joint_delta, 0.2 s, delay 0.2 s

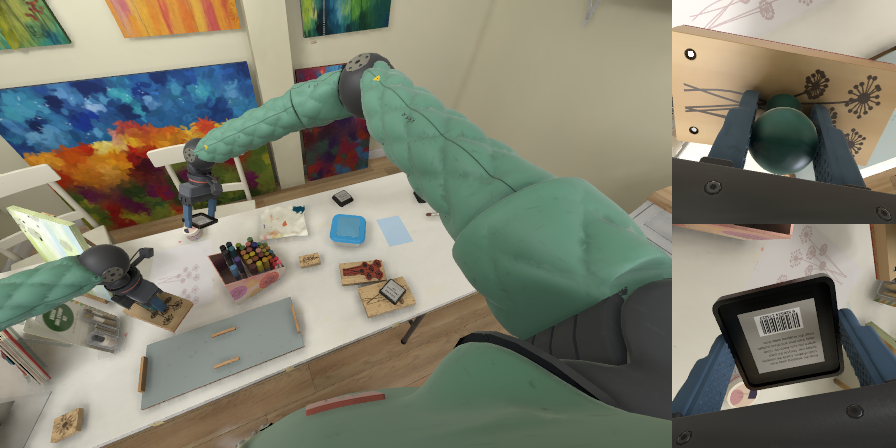R joints 92 7 -118 73 -49 57 5, 793 188 223, -31 35 -88, -61 64 47, 75. L joints 67 66 -95 120 67 -72 17, 593 345 140, 0 0 -100, -66 -75 0, 38. Torso joints 817. Base. Camera 139 -20 832, 61 -23 -76, -35 -94 1

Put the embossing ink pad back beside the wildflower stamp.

R544569461627439513429490 L496531477554475507351462 B500500500
